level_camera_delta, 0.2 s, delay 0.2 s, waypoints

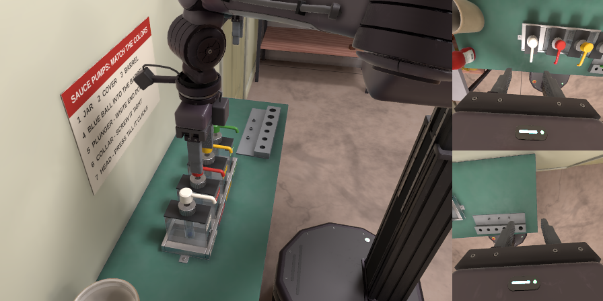R 38 443 1116, 0 100 0, 21 0 98, 51. L -42 410 493, 0 100 0, 22 0 97, 60. Base. Camera 1434, 0 63 77, 100 0 0

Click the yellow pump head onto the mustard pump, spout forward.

done
